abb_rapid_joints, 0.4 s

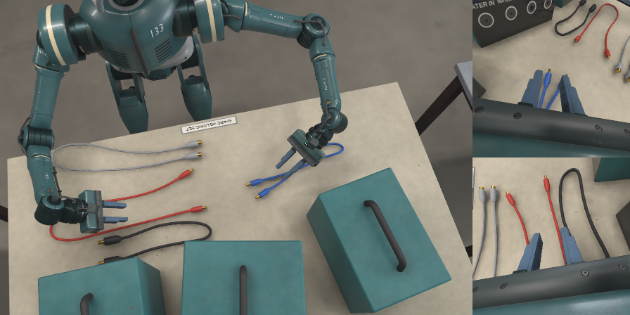R joints 49 28 -26 79 -95 95 -59, 540 -145 131, 0 70 -71, 100 -1 0, 30. L joints 37 72 -40 85 -49 61 -74, 506 350 126, 38 -76 -53, -89 -45 1, 28. Torso joints 356. Base. Camera 892 144 1323, -35 6 -93, 20 98 -2
T_ROB_R: MoveAbsJ [49.4,28.4,-26.4,79.0,-95.3,95.2,-59.1], vmax, fine, tool0;
T_ROB_R: g_MoveTo 30.2;
T_ROB_L: MoveAbsJ [37.1,72.3,-40.1,84.6,-48.9,60.9,-73.5], vmax, fine, tool0;
T_ROB_L: g_MoveTo 28.4;
Set_torso [356.3];
Set_base [0.0,0.0,0.0];

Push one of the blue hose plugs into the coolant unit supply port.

T_ROB_L: MoveAbsJ [44.9,67.0,-45.2,82.9,-61.3,74.0,-73.7], vmax, fine, tool0;
Set_base [-0.2,-0.1,0.0];
